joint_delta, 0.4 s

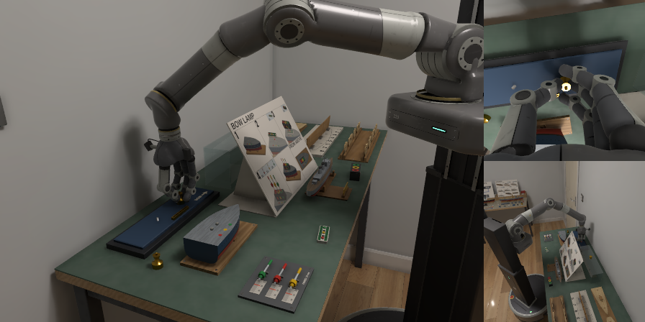R joints 11 73 -37 65 21 65 79, 641 -354 859, -6 -4 -100, -83 -56 7, 6, tips 0 -14 175, 30 -1 174, 0 16 179, -30 -1 174. Torso joints 868. Base. Camera 820 663 1334, -33 -88 -35, -93 36 -2

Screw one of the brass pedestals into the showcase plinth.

R483551401464595604934494t500517492i500499499m500480492r500499499 B500500500
